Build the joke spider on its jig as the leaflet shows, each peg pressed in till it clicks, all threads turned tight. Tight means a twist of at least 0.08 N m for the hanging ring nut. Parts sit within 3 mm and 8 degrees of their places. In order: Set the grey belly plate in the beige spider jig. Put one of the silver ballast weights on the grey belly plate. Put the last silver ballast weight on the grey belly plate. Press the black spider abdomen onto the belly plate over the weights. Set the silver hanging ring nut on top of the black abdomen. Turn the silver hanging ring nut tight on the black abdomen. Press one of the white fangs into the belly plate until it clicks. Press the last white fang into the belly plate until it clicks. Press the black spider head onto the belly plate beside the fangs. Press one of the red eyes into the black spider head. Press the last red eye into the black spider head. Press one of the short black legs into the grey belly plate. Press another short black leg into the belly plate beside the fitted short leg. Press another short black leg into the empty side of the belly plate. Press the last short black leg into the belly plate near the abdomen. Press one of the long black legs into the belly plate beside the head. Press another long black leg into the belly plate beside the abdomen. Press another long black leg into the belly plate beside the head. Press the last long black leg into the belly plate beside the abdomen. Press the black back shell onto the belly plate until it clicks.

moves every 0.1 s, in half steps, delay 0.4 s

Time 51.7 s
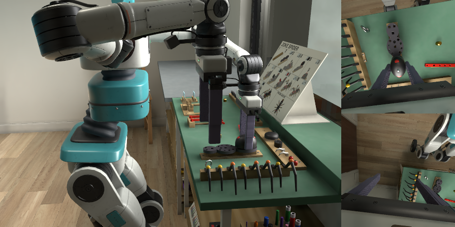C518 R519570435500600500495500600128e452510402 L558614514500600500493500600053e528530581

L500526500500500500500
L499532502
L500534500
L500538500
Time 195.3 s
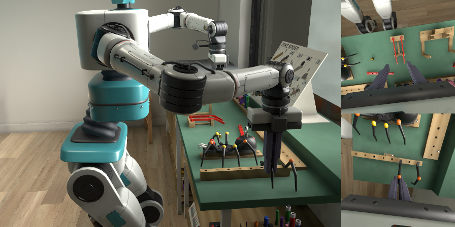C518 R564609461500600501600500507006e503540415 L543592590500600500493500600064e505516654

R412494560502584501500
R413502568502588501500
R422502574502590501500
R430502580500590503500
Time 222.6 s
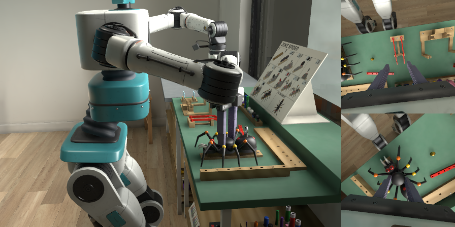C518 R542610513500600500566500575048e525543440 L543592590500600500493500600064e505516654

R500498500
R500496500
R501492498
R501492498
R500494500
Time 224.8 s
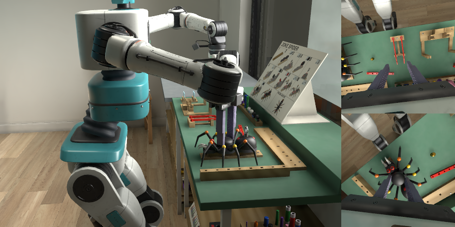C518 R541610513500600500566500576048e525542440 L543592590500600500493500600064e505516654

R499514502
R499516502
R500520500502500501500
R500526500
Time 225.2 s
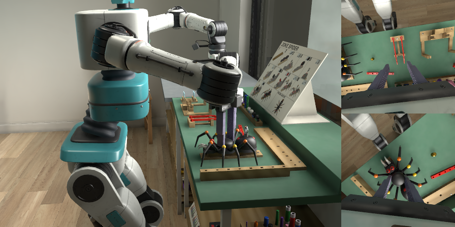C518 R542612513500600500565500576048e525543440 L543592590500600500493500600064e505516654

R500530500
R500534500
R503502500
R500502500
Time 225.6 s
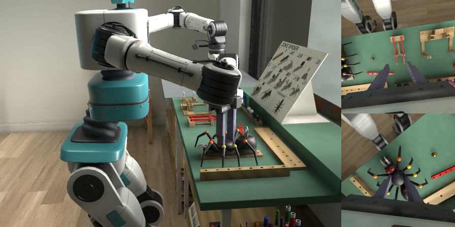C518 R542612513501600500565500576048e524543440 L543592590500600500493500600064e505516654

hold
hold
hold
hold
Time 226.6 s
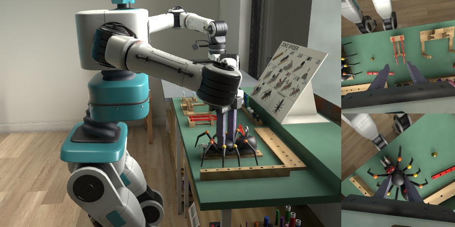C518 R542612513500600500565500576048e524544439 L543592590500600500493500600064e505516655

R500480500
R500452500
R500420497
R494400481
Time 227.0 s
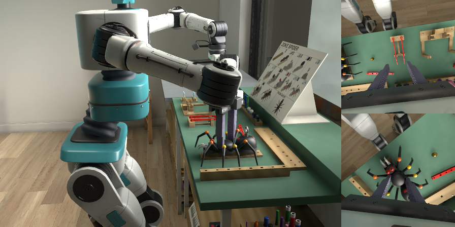C518 R541613513500600500565500576054e524544440 L543592590500600500493500600064e505516655

R485396457
R473418428
R463452404
R466480411
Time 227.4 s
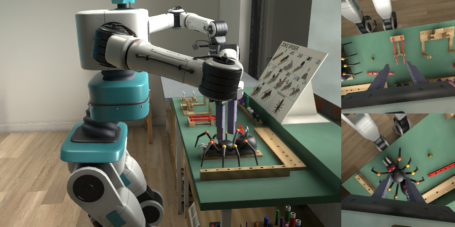C518 R541602513500600500565500576054e525539439 L543592590500600500493500600064e505516654

R476496438
R486502468
hold
hold
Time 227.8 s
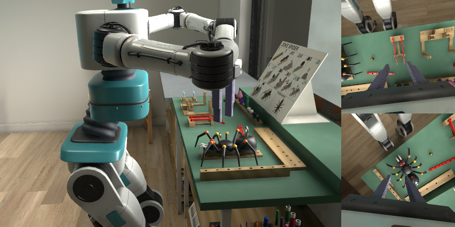C518 R536585498501600501565499576054e517531426 L543592590500600500493500600064e505516655

hold
hold
hold
hold
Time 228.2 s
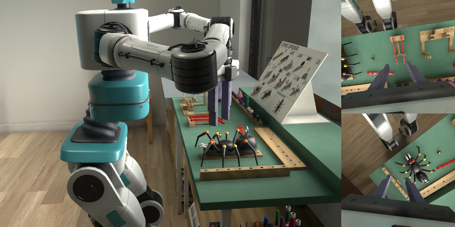C518 R533584490500600501565499576054e510530419 L543592590500600500493500600064e505516655

hold
hold
hold
hold
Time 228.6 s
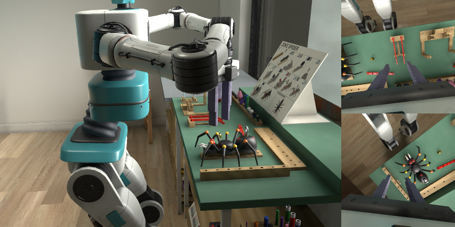C518 R533584490500600500565500576054e510530419 L543592590500600500493500600064e505516654

hold
hold
hold
hold
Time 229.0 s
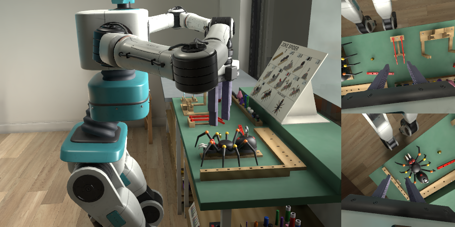C518 R533584490500600500565500576054e510530419 L543592590500600500493500600064e505516654

done
